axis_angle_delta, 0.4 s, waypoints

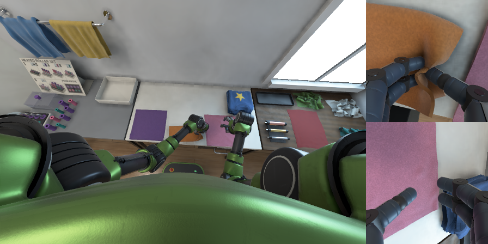R 459 -292 917, 58 9 -81, 81 0 59, 26, tips 0 -22 146, 12 21 147, -12 21 147. L 419 -111 800, -1 10 -100, 9 -99 -10, 0, tips 0 6 141, 12 -11 145, -12 -10 144. Base. Head 3 66. Camera 92 2 1730, 41 2 -91, 5 -100 0

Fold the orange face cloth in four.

right position: 0.0 0.0 0.0; rotation: -0.30 0.46 -0.83 0.1; gripper: 2.6; index: 0.0 0.0 0.0; middle: 0.0 0.0 0.0
left position: -0.1 0.6 1.8; rotation: -1.00 -0.03 0.00 4.1; thumb: 0.0 -1.4 -0.7; index: 0.0 1.6 -0.6; middle: 0.0 1.5 -0.6
base: 0.0 0.0 0.0
